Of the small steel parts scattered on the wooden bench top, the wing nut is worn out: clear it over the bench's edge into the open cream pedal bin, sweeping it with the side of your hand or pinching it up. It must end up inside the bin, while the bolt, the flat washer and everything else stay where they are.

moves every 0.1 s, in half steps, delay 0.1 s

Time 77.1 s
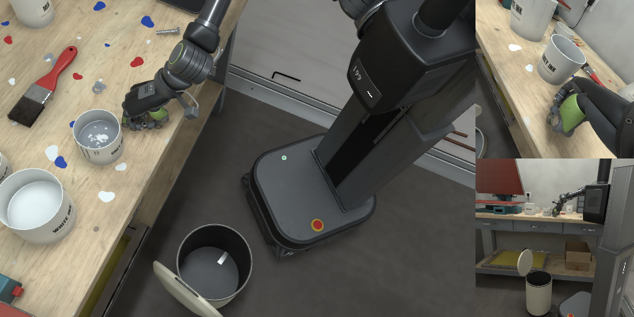C565 R477714362506599485400505495003t519535597i522559596m506550570r488546563l474544558e535643437

R500494500t500504499r500500498l501500498
R500484500m500500497r500500498l501500498
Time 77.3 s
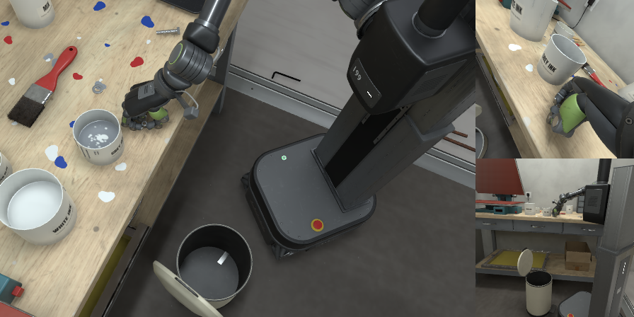C565 R476714362506599485400505495002t519536597i522558596m506550568r488547562l474544556e535643437

R504468498i501497498r500500498l501500498
R510454501t501504498m500500497r500500498l500500498
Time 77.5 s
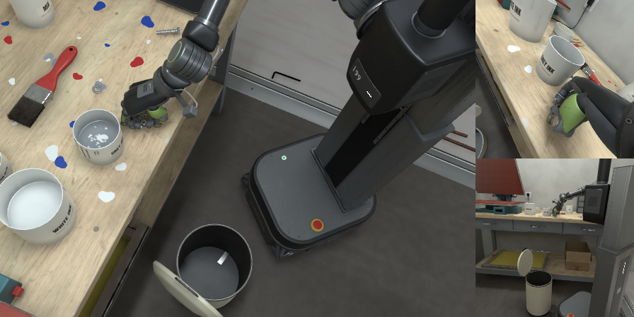C565 R476711362506599485400505495002t518536597i522558596m506550567r488547560l475544555e535642438

R514442505r500500498l500500498
R517440508m500500498r500500498l500500498
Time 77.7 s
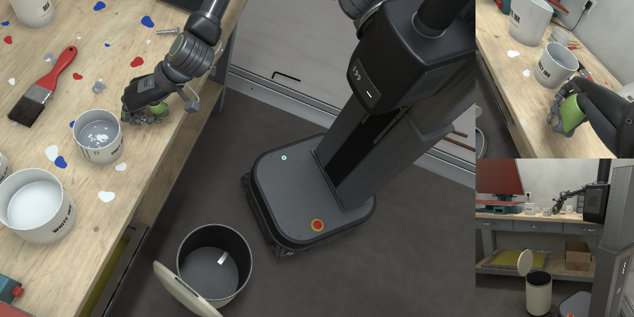C565 R478706363506599485400505495002t518536597i523558595m506550565r488547559l475544554e536640439

R514460505m500500498r500500498
hold
